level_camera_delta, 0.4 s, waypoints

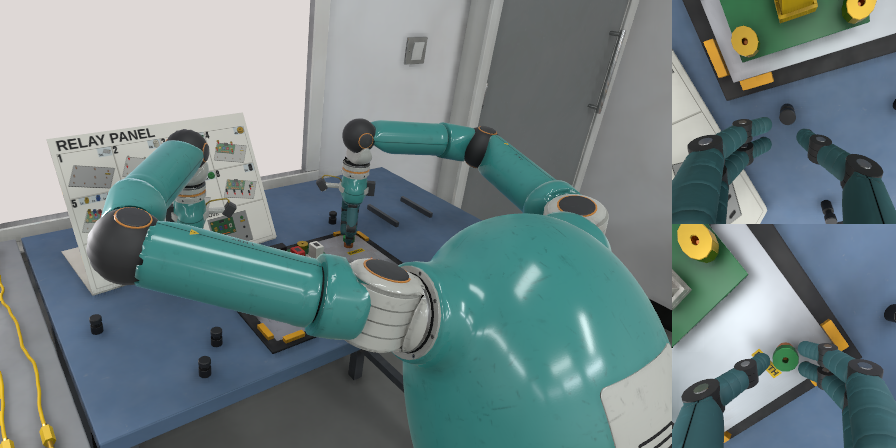R 76 582 1085, 0 100 0, 1 0 100, 28, tips 0 -23 145, 12 22 146, -12 22 146. L -229 562 871, 0 100 1, 28 1 -96, 24, tips 0 22 146, 12 -20 146, -12 -20 147. Base. Camera 623, 4 46 89, 100 -8 0

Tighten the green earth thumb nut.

R501498501500399500501t500500500i500500500m500500500 L500500500500500500499t500500500i500500500m500500500 B500500500
